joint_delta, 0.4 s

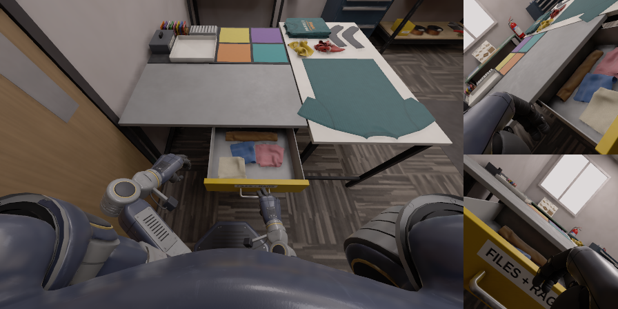R joints -28 -46 -10 99 66 34 -58, 275 -126 732, 51 4 -86, 85 9 52, 35, tips 15 22 124, 23 72 126, 6 72 125, -10 40 66, -22 39 59. L joints 68 -34 -31 136 30 -85 -66, 334 176 892, 22 -9 -97, -89 39 -24, 27, tips 15 -26 124, 23 -68 126, 6 -68 126, -10 -40 66, -22 -39 60. Torso joints 586. Base. Head 0 60. Camera 97 -2 1431, 50 0 -87, 0 -100 0

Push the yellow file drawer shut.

R523552432402463626558499t500500500i500500500r500500500l500500500 L518473549512538502463501m500500500r500500500l500500500 B500500500 E501500
